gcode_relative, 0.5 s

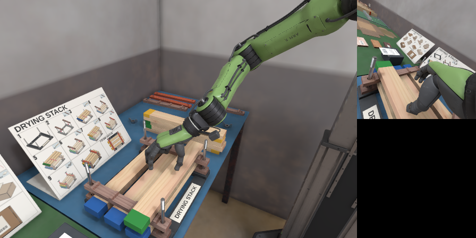R 390 -507 153, 19 -8 -98, 65 -73 18, 66, tips 15 7 125, 24 87 126, 7 87 125, -10 40 66. Base. Camera 776 -179 609, -70 -51 -50, -60 80 3

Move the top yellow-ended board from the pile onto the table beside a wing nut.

G91 G1 X3.6 Y-2.4 Z11.2 A-1.9 B-1.6 C20.7 S65.6
